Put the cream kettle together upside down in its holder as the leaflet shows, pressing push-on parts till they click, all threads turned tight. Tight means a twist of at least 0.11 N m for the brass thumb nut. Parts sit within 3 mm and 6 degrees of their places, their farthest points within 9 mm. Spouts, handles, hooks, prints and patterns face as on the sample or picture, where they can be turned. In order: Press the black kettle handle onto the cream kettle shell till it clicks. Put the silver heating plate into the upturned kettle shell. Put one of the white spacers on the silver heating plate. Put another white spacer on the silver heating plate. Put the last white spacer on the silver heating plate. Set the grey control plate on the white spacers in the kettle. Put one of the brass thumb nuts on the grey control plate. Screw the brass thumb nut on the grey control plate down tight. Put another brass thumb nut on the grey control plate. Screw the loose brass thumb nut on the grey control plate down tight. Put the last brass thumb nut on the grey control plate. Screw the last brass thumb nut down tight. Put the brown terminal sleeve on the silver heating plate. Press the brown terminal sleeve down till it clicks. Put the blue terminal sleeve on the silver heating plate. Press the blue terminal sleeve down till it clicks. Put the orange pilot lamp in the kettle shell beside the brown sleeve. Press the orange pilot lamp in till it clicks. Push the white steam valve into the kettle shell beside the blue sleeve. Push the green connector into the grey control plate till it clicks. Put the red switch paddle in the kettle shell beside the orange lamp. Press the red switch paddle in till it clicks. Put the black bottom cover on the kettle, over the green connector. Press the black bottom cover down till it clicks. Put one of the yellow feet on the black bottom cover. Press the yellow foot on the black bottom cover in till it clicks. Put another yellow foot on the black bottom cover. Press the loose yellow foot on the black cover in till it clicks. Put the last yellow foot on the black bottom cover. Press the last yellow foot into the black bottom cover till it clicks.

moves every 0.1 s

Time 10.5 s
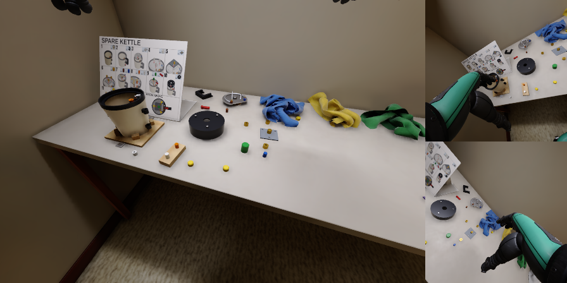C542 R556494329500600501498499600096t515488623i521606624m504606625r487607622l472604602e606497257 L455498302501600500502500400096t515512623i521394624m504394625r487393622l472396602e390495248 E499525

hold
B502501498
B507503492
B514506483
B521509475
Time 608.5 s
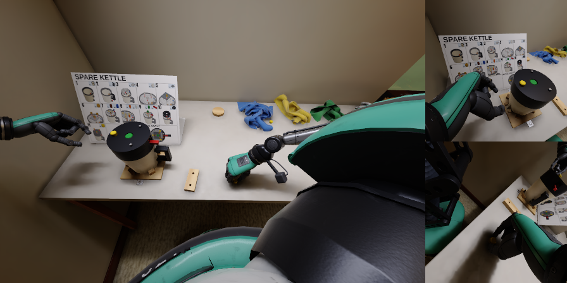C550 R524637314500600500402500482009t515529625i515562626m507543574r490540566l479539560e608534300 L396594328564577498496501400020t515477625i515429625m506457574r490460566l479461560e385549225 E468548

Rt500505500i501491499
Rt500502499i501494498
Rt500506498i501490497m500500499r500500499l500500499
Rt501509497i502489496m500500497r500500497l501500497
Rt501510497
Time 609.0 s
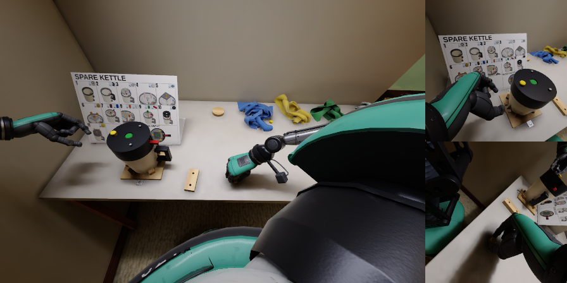C550 R525637314499600500402499481006t515531624i516559626m507544573r490540565l478539558e608534300 L396594328564577498496501400020t515478625i515429625m506457574r490460566l479461560e385549225 E468548

Rm500500497r500500497l501501497
Rm500500497r500500497l501501498
R501500500m500500497l500500498
R499495500m500500497r500500497l500500498
R496488501
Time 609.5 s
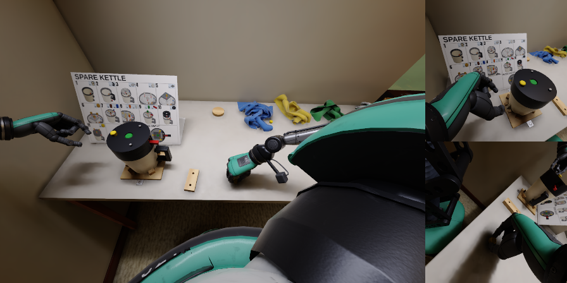C550 R525636314500600500402500482006t515531624i516559626m507544568r490540560l479540555e608533300 L396594328564577498496501400020t515478625i515429625m506457574r490460566l479461560e385549225 E468548

R490479503t501509498m500500497r500501497l500501498
R484473505
R476466508m500500497r500501498l500501498
R470462510
R467459511
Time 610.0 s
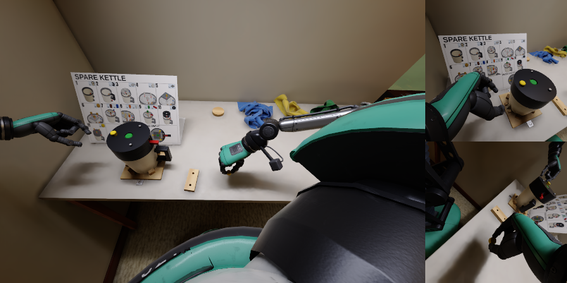C550 R515622317500600500402500481006t515531624i516559626m507544564r490541557l478541552e607532300 L396594328564577498496501400020t515478625i515429625m506457574r490460566l479461560e385549225 E468548

R466458511m500501498r500501499l500501499
R466458512
R466458511
R466458511r500502499
R465458512
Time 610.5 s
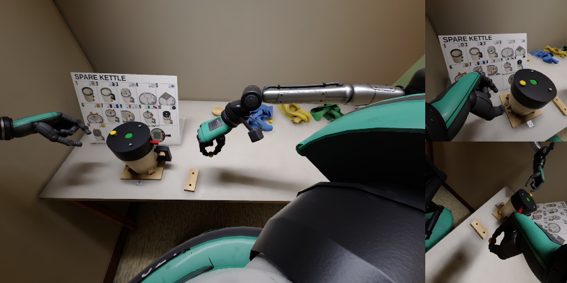C550 R498600322500600500402500481006t515531624i516559626m507545562r490542556l478542551e601536309 L396594328564577498496501400020t515478625i515429625m506457574r490460566l479461560e385549225 E468548

R462461513
R459466514
R455477515e459506531
R451486516
R449494517
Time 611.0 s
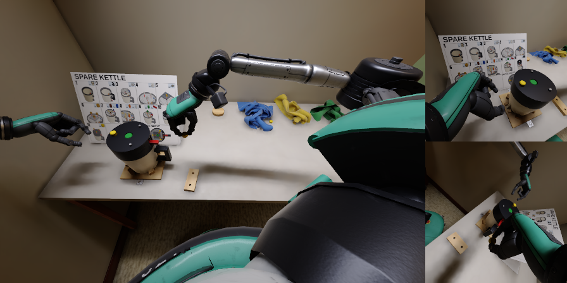C550 R476585330501600500402501481006t515531624i516559626m507545562r490543556l478542551e582540324 L396593328564577498496501400020t515477625i515429625m506457574r490460566l479461560e385549225 E468548

R448499517
R448502517
R449503516
R454504515
R461506513
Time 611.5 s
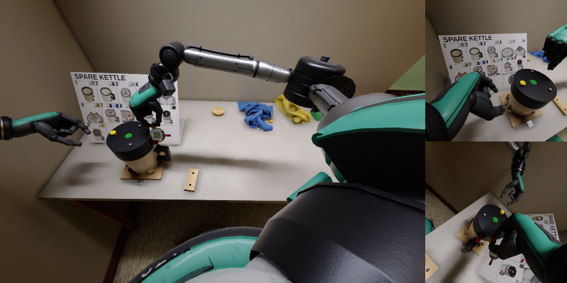C550 R450585338501600499402501481006t515531624i516559626m507545562r490543556l478542551e555544332 L396593328564577498496501400020t515477625i515429625m506457574r490460566l479461560e385549225 E468548

R469507511
R476506508e475499501
R483505506
R489503504
R495502502
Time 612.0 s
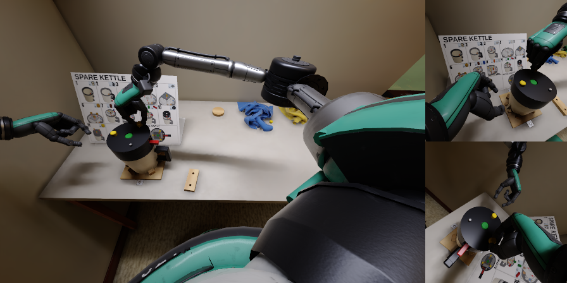C550 R438588342500600500402500481006t515531624i516559626m507545562r490543556l478542551e543544333 L396594328564577498496501400020t515477625i515429625m506457574r490460566l479461560e385549225 E468548

hold
R500500500t502510497
hold
hold
R500500501
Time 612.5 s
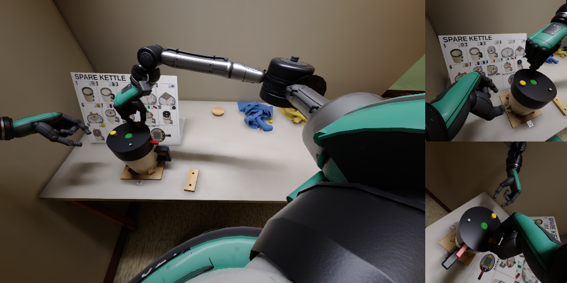C550 R437588342500600500402500481006t516531624i516559626m507545562r490543556l478542551e542545333 L396594328564577498496501400020t515477625i515429625m506457574r490460566l479461560e385549225 E468548

R500501501
R500502501
R500504500
R500504500
R500504500
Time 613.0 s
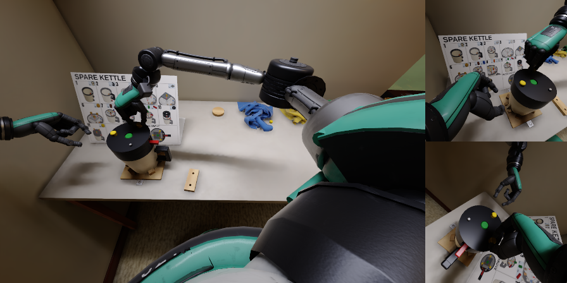C550 R437589342500600500402500481006t516531624i516559626m507545562r490543556l478542551e542545333 L396594328564577498496501400020t515477625i515429625m506457574r490460566l479461560e385549225 E468548

R500504500
R500505500
hold
R500500500
hold
R500500500
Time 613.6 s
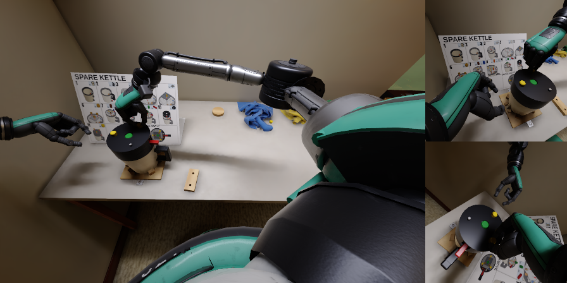C550 R437590342500600500402500481006t516531624i516558626m507545562r490543556l478542551e542546333 L396594328564577498496501400020t515478625i515429625m506457574r490460566l479461560e385549225 E468548

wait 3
Rt500509498i501491498
Rt500504499i500496499
Rt500499500i500500499
Ri500501500
R500500500t500498500i500502500
Rt500498500i500502500
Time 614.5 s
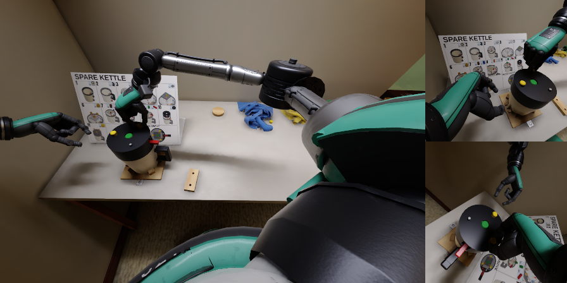C550 R437590342500600500402500481009t516528624i516560626m507545562r490543556l478542551e542546333 L396594328564577498496501400020t515478625i515429625m506457574r490460566l479461560e385549225 E468548

Rt500497500i500504500
Rt500496500i500507500m500501503r500499502l500499501
Rt499499500i499506500m500499504r500498506l501498505
Rt499501500m500499508r500498504l500498503
Rm500499504r500498506l501498505
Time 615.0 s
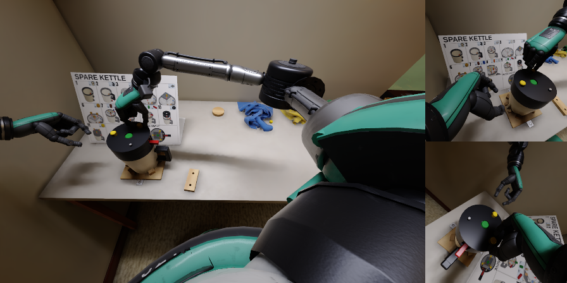C550 R437590342500600500402500481015t515526624i515567626m507544568r490541560l478540554e542546333 L396594328564577498496501400020t515478625i515429625m506457574r490460566l479461560e385549225 E468548

Ri500500499m500498505r500499505l501499504
R501499500i500499500m499499504
R501496500
R500492500r500500501l500500502
R501490500m500501502r500500501
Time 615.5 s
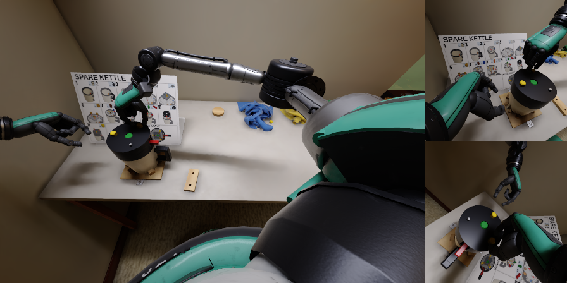C550 R437588342500600500402500481013t515527624i515567626m506543573r490540565l479539559e542545333 L396594328564577498496501400020t515477625i515429625m506457574r490460566l479461560e385549225 E468548

R502492500l500500501
R502495501
hold
hold
hold
Rt500503500i500495500
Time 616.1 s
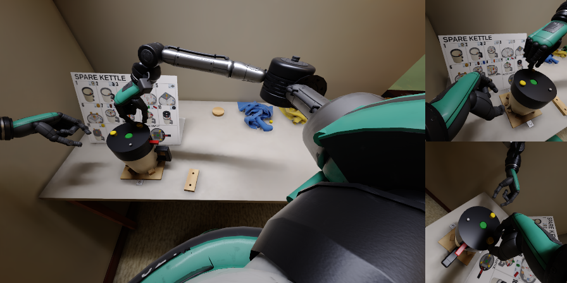C550 R438587343500600500402500481013t515527624i515567626m506543574r490540566l479539560e543544333 L396594328564577498496501400020t515478625i515429625m506457574r490460566l479461560e385549225 E468548

R501499499t500505500i501493500
Ri501493500
R500499499t500504500i501493500
R500501500t500504500i501493500
R500503500t500504500i501493499
